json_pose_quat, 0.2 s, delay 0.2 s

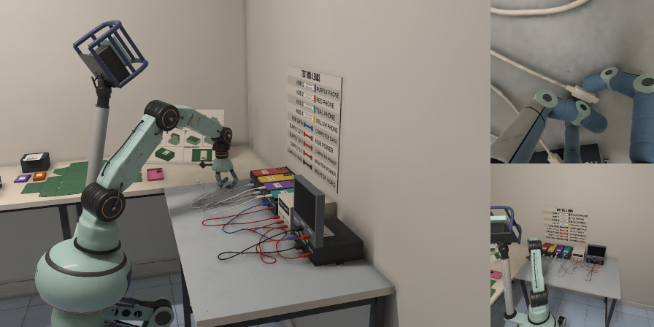R 466 302 -2, 0 1 -100, 71 71 1, 31, tips 0 28 102, 19 10 132, -19 11 132. Base. Camera 125 -1567 710, 22 93 -30, 97 -24 -2
{"arm": {"position": [0.466, 0.302, -0.002], "rotation": [0.000, -0.383, -0.924, -0.003], "gripper": 0.031, "thumb": [0.000, 0.028, 0.102], "index": [0.019, 0.010, 0.132], "middle": [-0.019, 0.011, 0.132]}, "base": [0.000, 0.000, 0.000]}

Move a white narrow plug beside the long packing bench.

{"arm": {"position": [0.465, 0.302, -0.001], "rotation": [0.001, -0.383, -0.924, -0.002], "gripper": 0.021, "index": [0.011, 0.006, 0.132], "middle": [-0.011, 0.006, 0.133]}}
